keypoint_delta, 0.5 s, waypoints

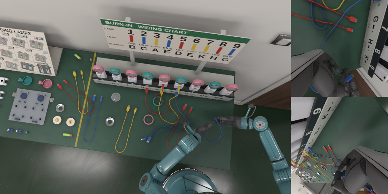R 377 1227 188, -98 -18 8, -18 98 4, 1, tips 18 35 107, 18 58 108, 7 43 67. L 359 1226 163, 85 2 53, 3 -100 -1, 9, tips 17 -30 106, 18 -64 108, 6 -43 74. Base. Camera 1357, 1 97 24, 100 -1 0

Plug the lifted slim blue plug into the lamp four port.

R498500486503506528505498528t500503499i500498499m500500500 L502500498499505504499496504t500500500i500500500m499500500 B500500500
